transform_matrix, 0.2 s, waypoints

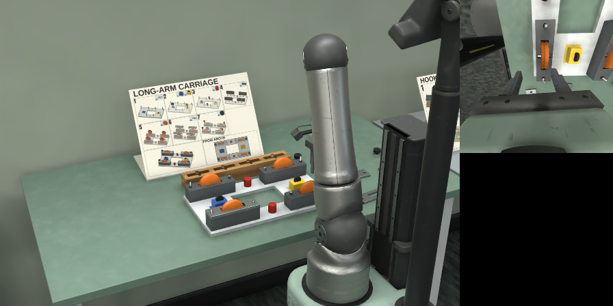R -134 -364 113, 0 0 -100, 7 -100 1, 60. Base. Camera 704 950 959, -35 -82 -45, -92 40 -3
matrix: 0.997 0.073 0.005 -0.134 0.073 -0.997 -0.005 -0.364 0.005 0.005 -1.000 0.113; gripper: 0.060
base: 0.000 0.000 0.000

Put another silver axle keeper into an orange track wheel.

matrix: 0.996 0.086 0.000 -0.184 0.086 -0.996 -0.004 -0.360 0.000 0.004 -1.000 0.107
